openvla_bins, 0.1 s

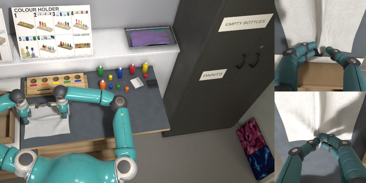R -412 127 1646, -12 53 84, -20 -84 50, 0, tips 0 -8 147, 12 7 148, -12 10 147. L -609 148 1606, -11 53 84, 19 84 -51, 23, tips 0 22 146, 12 -16 146, -12 -20 146. Base. Camera 1526, 11 -55 -83

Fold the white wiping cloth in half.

128 128 128 128 128 128 0 128 128 128 128 128 128 128 128 128 128 128 128 128 128 128 69 128 128 128 128 128 128 128 128 128 128 128 128
